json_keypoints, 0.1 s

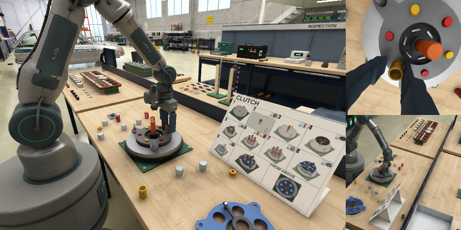R 463 117 93, 0 1 -100, -32 95 1, 34. Base. Camera 273 -587 494, 28 86 -42, 95 -31 -1
{"arm": {"points": [463.0, 115.4, 213.0, 471.7, 91.1, 92.6, 454.1, 142.6, 93.3]}, "base": [0.0, 0.0, 0.000]}

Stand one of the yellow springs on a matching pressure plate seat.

{"arm": {"points": [463.0, 116.9, 215.7, 471.7, 92.6, 95.4, 454.1, 144.1, 96.0]}, "base": [0.2, 0.1, 0.000]}
